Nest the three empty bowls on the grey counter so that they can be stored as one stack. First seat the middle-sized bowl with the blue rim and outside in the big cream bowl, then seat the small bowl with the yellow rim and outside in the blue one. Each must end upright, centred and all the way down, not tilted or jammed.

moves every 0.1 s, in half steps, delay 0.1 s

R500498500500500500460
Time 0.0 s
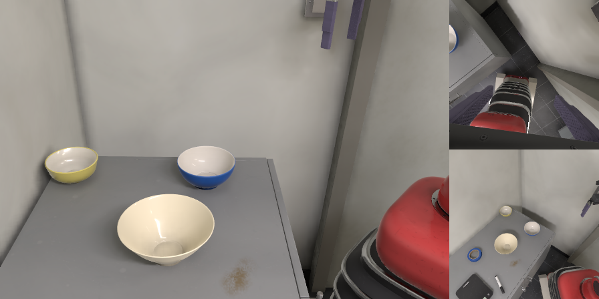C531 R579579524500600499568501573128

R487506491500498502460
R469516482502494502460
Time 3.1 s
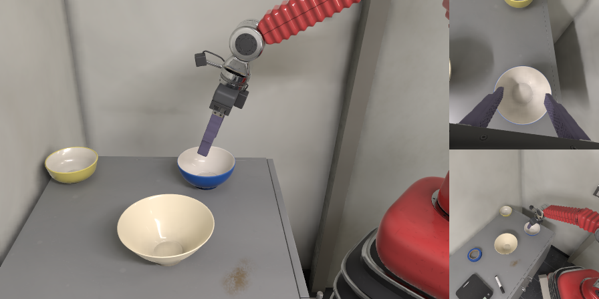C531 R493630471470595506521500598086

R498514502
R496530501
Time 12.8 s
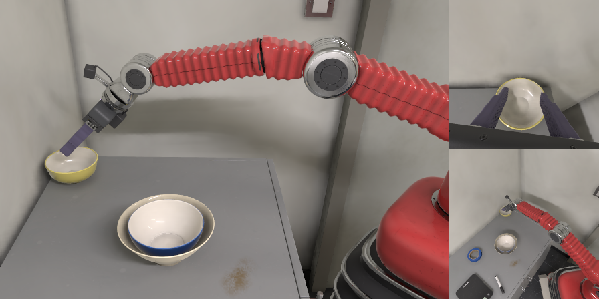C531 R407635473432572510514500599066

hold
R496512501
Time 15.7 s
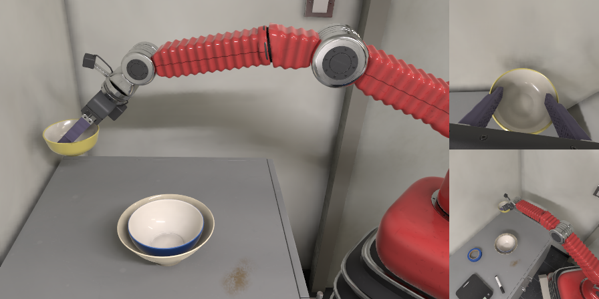C531 R411625467431572510514500599087

R569486430
R572496427
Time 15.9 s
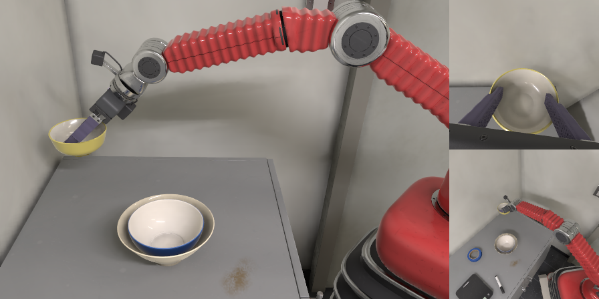C531 R418623460431572510514500599088

R572498425
R573500423
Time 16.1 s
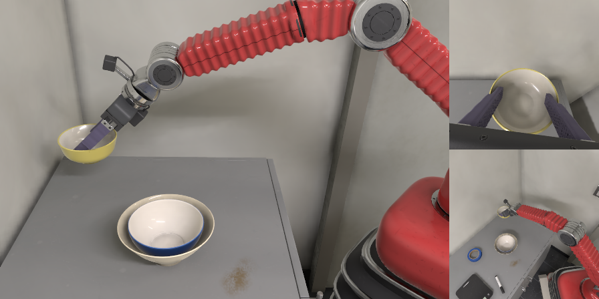C531 R426623452431572510514500599088

R575500423
R575500423500498498500
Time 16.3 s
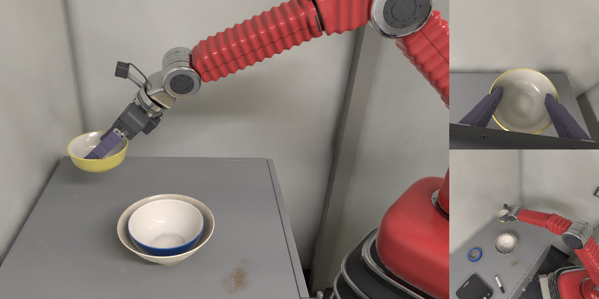C531 R432623446431572510514500599088

R573500423
R573502423
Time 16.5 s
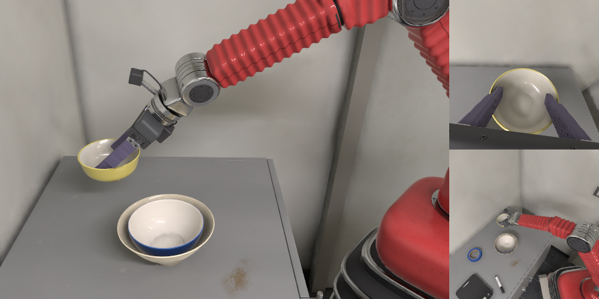C531 R442623436431572509513500599088

R575500423
R575500423
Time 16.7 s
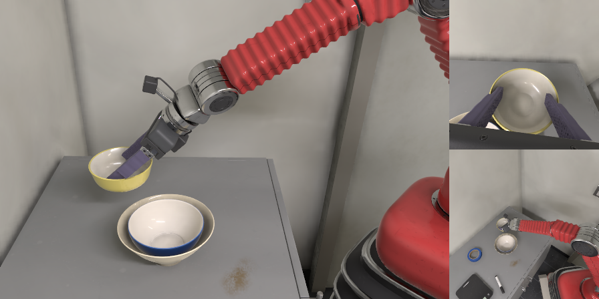C531 R450624428431572510513500599088

R574502425498498500500
R570502428
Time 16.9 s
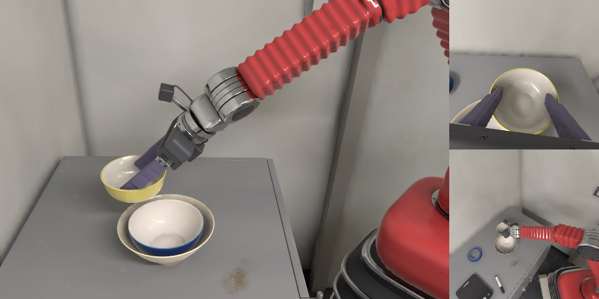C531 R458624420431572509513500599088

R564500433
R554500446
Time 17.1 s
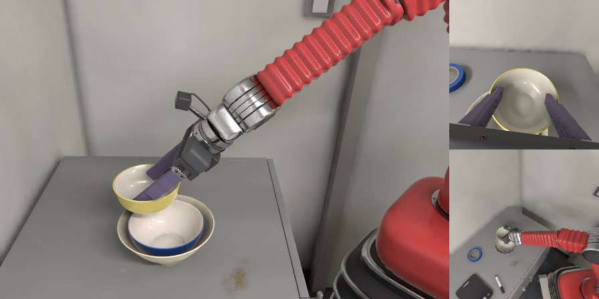C531 R466625412431572509512500599088

R541500459
R523500478
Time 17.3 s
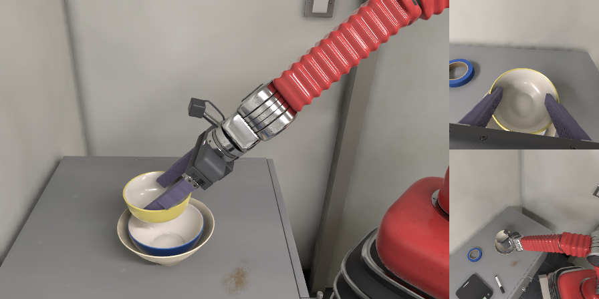C531 R471625407431572509512500599088

R508498491
hold
